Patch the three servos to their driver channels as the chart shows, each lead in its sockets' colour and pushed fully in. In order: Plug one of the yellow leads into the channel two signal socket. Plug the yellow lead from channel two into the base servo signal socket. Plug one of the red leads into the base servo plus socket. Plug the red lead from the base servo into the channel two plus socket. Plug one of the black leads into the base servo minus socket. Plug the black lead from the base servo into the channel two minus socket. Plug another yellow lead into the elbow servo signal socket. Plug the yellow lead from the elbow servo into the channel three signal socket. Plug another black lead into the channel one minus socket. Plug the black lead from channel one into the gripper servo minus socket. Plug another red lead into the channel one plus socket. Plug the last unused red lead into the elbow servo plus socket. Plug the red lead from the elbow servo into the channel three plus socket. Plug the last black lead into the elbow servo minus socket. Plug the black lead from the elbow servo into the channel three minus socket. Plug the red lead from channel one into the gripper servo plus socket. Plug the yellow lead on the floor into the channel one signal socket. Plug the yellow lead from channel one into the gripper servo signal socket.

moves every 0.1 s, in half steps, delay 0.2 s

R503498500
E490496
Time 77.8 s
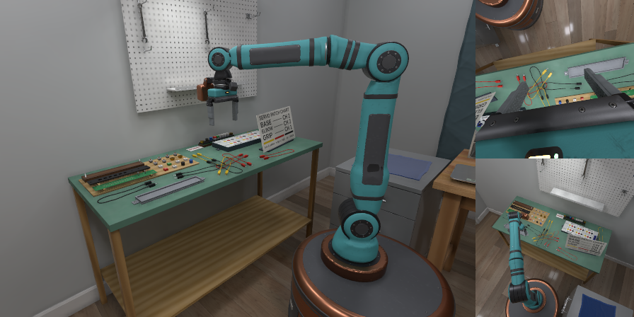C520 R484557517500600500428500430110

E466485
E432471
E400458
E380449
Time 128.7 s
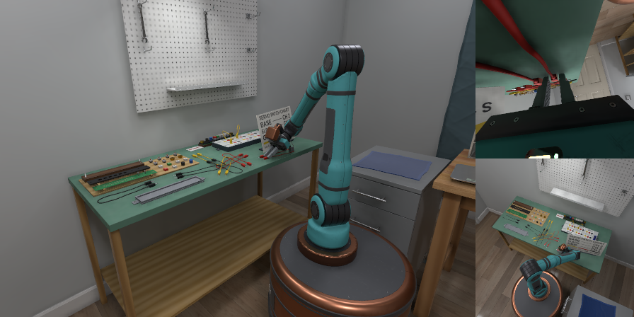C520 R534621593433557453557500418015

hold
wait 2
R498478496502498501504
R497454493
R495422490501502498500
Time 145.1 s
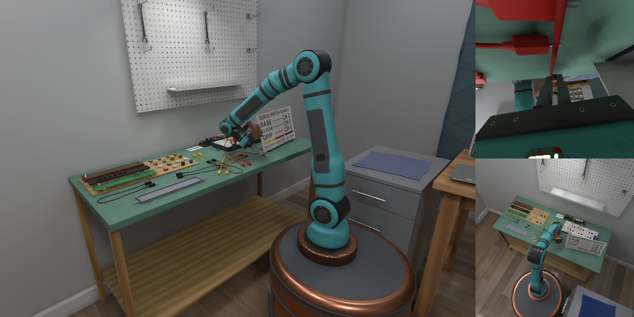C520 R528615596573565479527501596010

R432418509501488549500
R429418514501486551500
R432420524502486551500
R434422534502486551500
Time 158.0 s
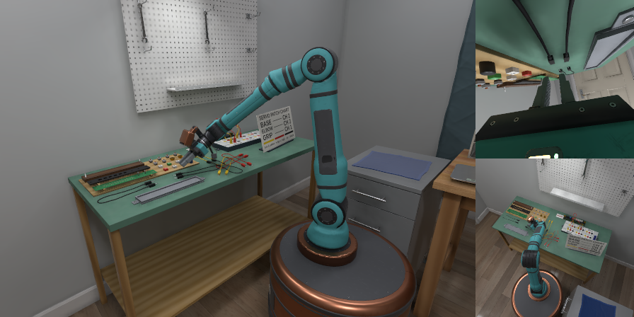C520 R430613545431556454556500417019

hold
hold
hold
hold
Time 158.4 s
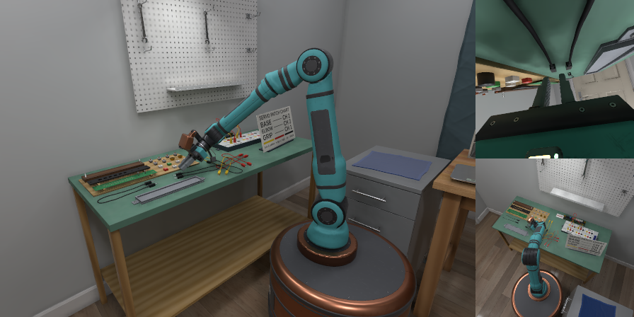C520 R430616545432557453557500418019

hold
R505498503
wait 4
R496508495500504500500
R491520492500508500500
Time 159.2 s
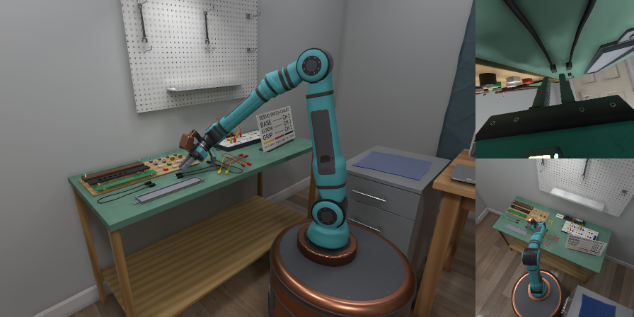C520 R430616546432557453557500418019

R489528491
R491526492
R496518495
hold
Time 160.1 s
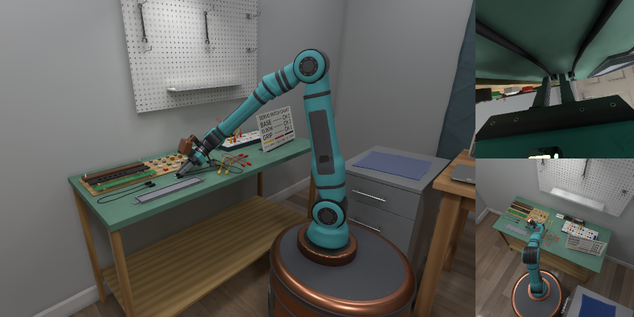C520 R428621544431557456554500416019

hold
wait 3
R506478506500500500504
R512458514
R525438536
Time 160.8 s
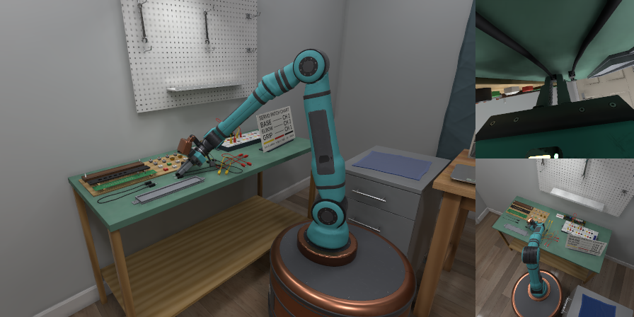C520 R428621544431557456554500416010

R537428558
R553418574500502500500
R565410582498504499500
R576406579494510494500
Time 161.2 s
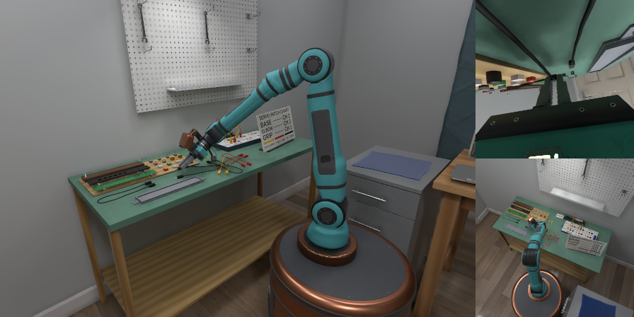C520 R432612550431557456554500416010

R583400572489514491500
R584398567485520487500
R584394562483522486500
R582390558481524484500
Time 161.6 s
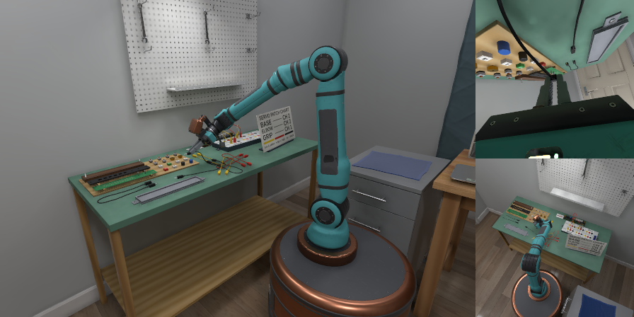C520 R443597563430557457549495413010

R577386557481524484500
R568380554481526483500
R557374553481526484500
R544368549478526484500
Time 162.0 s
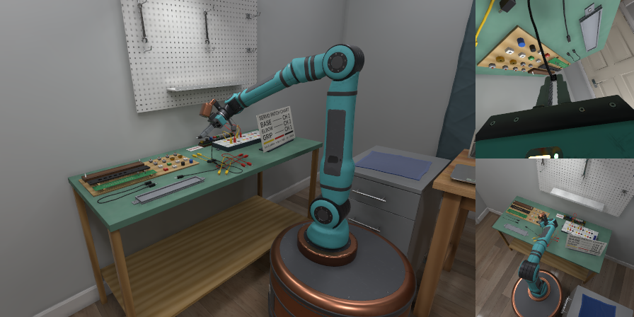C520 R456580572430559460536482409010

R532364545478526483500
R519362544479528484500
R507358541479528483500
R499356538478528484500
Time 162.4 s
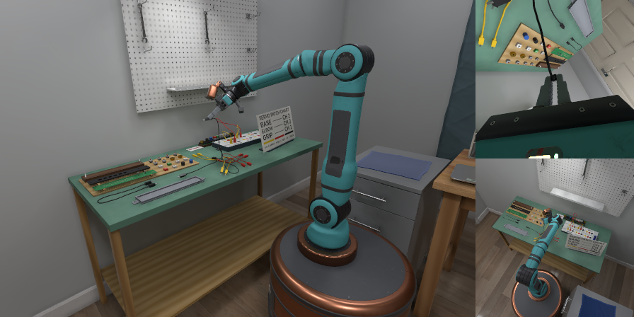C520 R463560581430561463521468407010

R491356535478528483500
R487358533477528482500
R485356534479528483500
R483358532478528484500
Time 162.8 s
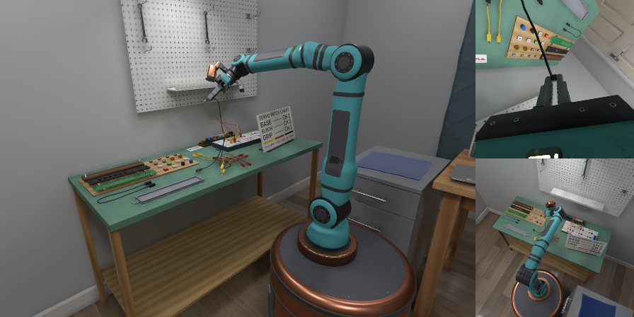C520 R463537587430564467503456410010

R482356533479528483500
R482358532478530483500
R484358533476530482500
R487358532477530483500
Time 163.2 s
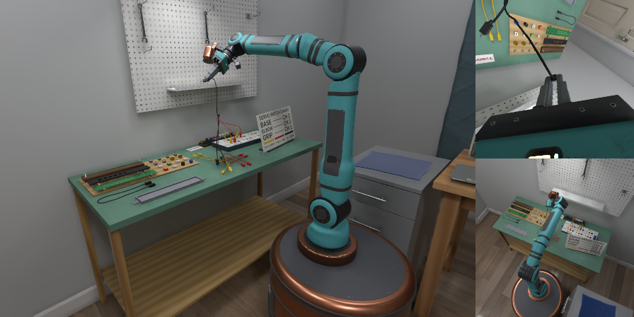C520 R460514593432567470484446417010

R496360533476528484500
R519368531476530483500
R539382528477528484500
R542418518484520488500
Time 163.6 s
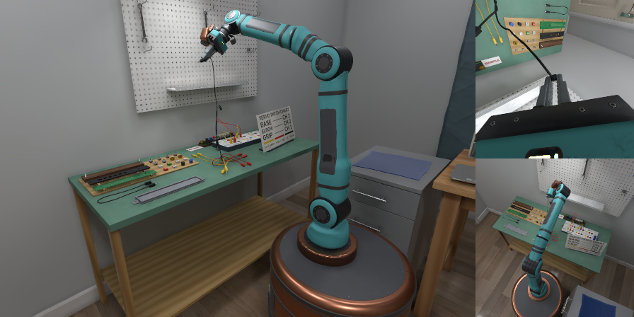C520 R458492598434570472466439429010

R529454508
R511482502495504496500
hold
hold
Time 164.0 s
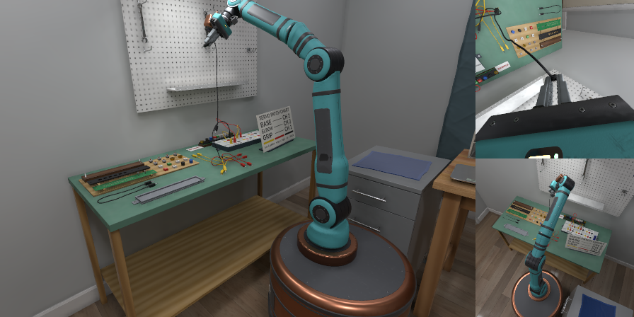C520 R463480601436572473454436438010

hold
hold
hold
hold
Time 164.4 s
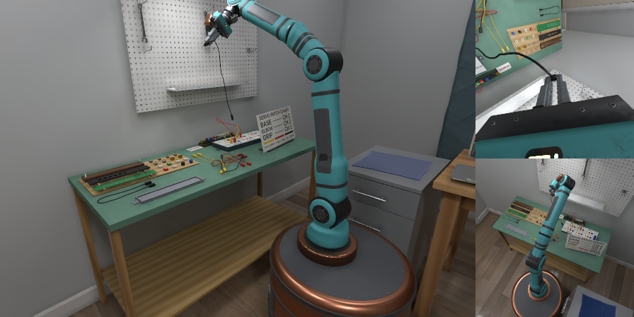C520 R463479602436572473454436439010

hold
hold
hold
hold
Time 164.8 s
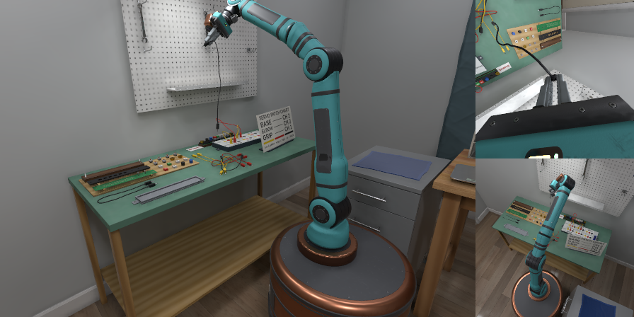C520 R463479602436572473454436439010

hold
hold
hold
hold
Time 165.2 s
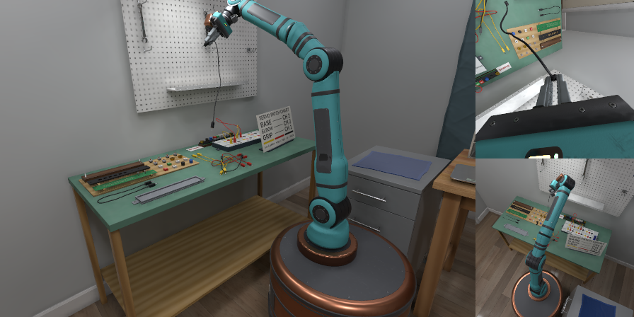C520 R463480602436572473454436439010

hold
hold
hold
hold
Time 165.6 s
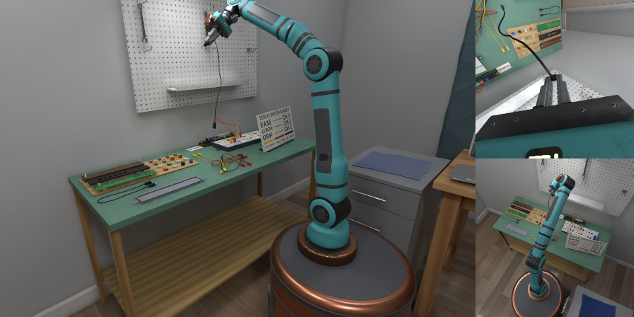C520 R463480602436572473454436439010

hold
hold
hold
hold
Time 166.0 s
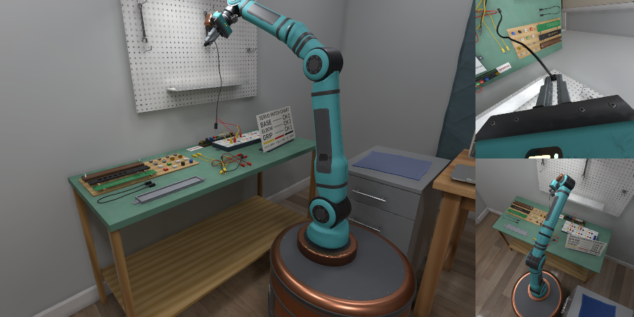C520 R463480602436572473454436439010

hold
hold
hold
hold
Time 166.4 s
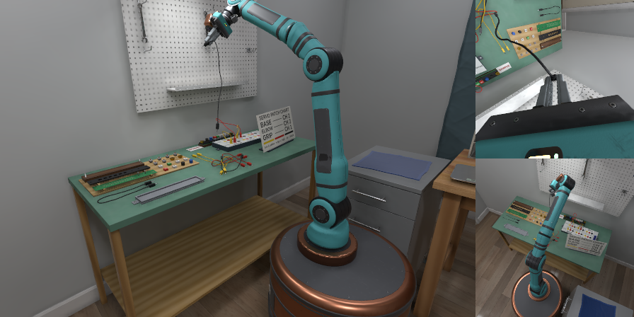C520 R463480602436572473454436439010

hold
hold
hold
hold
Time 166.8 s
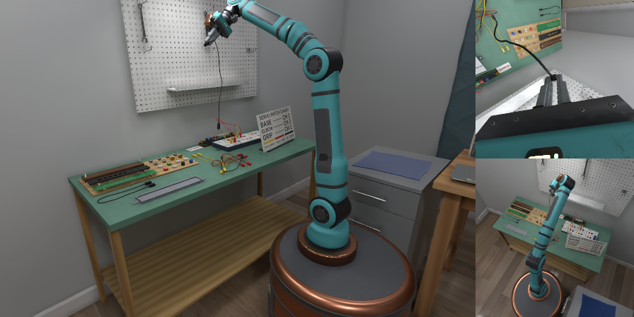C520 R463480602436572473454436439010

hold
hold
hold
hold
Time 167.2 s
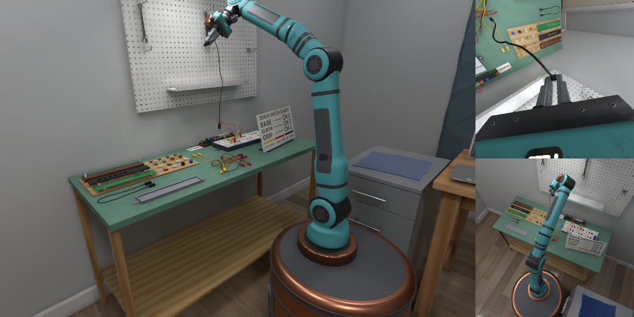C520 R463480602436572473454436439010

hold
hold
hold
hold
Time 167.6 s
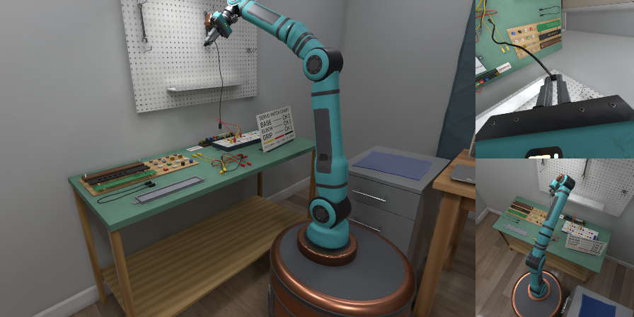C520 R463480602436572473454436439010

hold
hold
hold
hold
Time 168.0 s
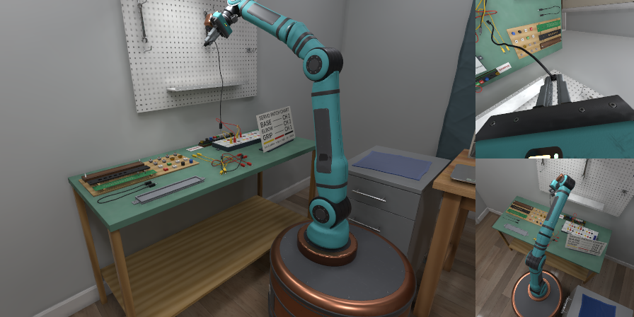C520 R463480602436572473454436439010

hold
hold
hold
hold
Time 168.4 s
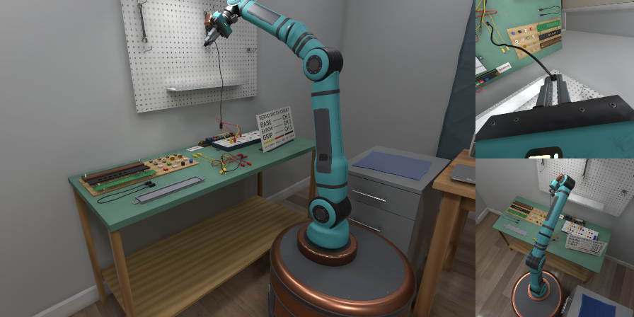C520 R463480602436572473454436439010

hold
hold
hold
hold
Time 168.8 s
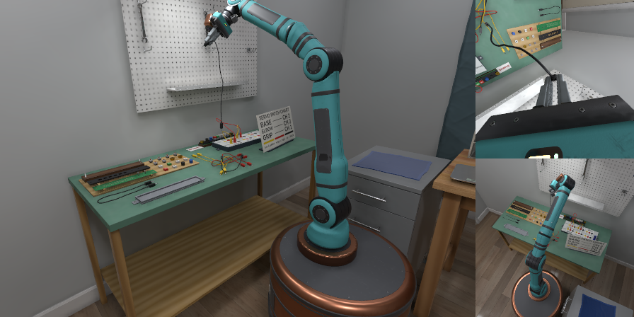C520 R463480602436572473454436439010

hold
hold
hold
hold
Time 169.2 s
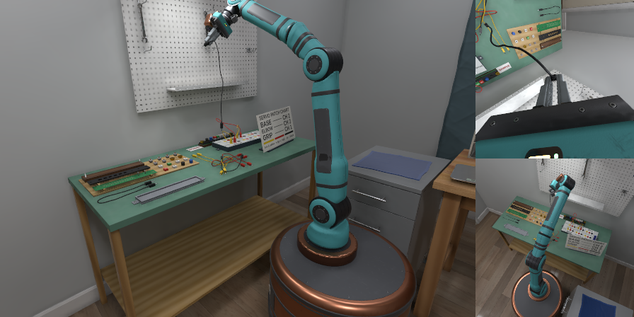C520 R463480602436572473454436439010

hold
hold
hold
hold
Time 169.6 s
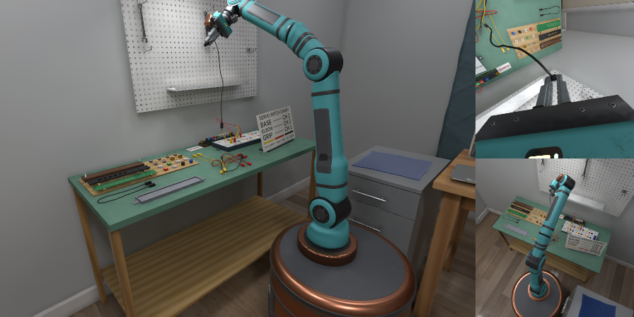C520 R463480602436572473454436439010

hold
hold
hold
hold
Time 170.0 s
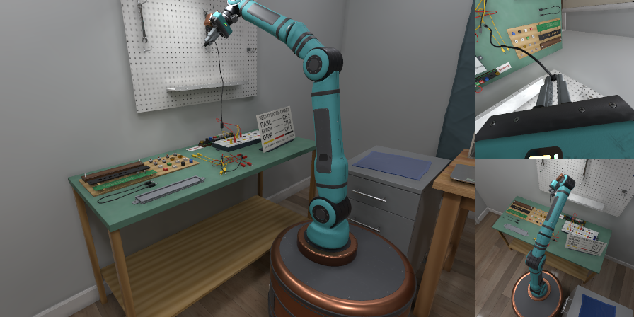C520 R463480602436572473454436439010

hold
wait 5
R518492501501504502500
R536490504500508500500
R564502511496518498500
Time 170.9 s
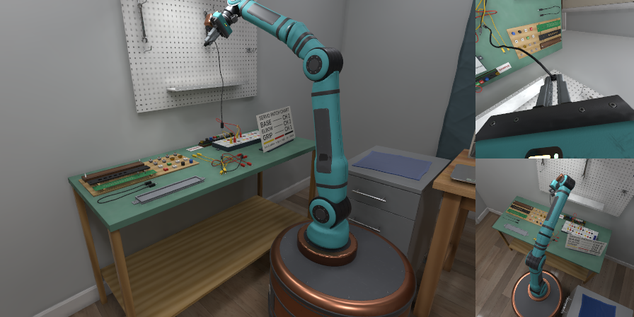C520 R463480602436572473454436439010

R585520514489528493500
R599538518484536490500
R606550518481540488500
R607558522478544488500
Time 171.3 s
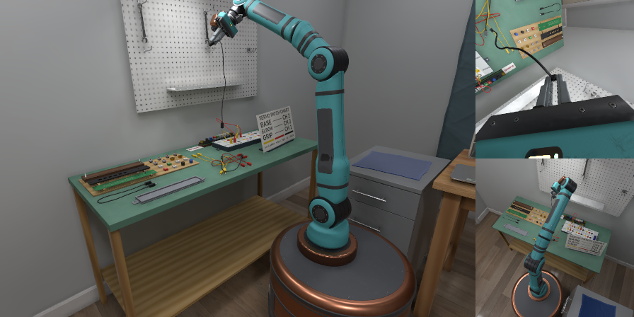C520 R473481604434572477447434446010

R608562520479544489500
R606562520479546489500
R607562519480546487500
R605562518479546487500
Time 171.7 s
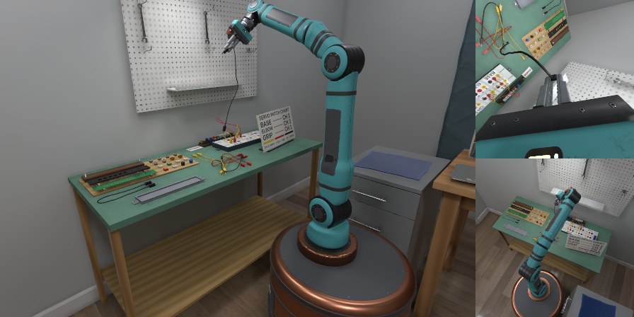C520 R490490607434573484433432469010

R605562520480546490500
R602566520480546490500
R596572520479546490500
R582588517474544490500
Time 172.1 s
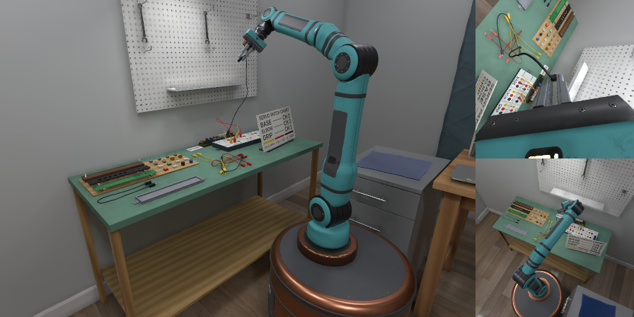C520 R506500611435575492425434495010

R557602514471540488500
R511612508469530487500
R463614501470518487500
R420602493472508486500
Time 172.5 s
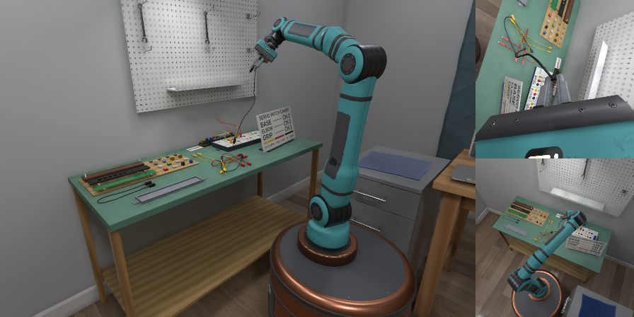C520 R518515614437578496424439523010

R394590487473502487500
R384580488478500488500
R384582494477502488500
R391588507477504488500
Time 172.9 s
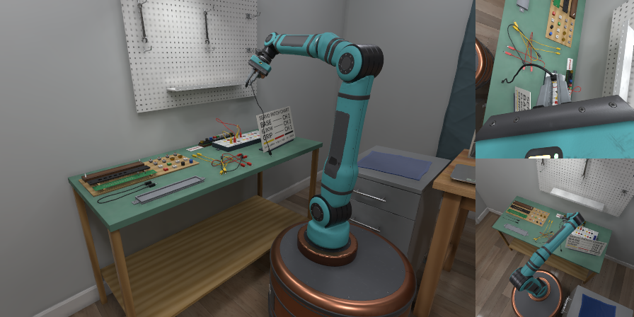C520 R506531613443581486421450536010

R405598524476508487500
R431608545477514485500
R458614562477518482500
R486614576480522484500
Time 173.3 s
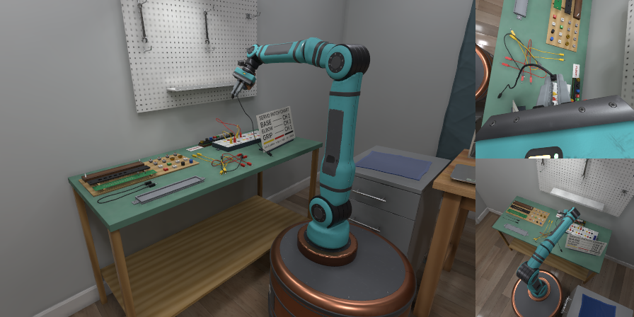C520 R489546615448583477419461544010

R511610586479526484500
R528606593481524486500
R540602596482522488500
R545602596484518489500
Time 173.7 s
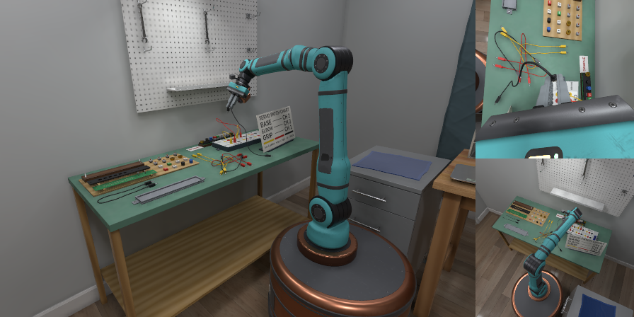C520 R487565627453584473422475557010

R546602596485516491500
R546604592485514492500
R540606585484512490500
R531608564483510491500
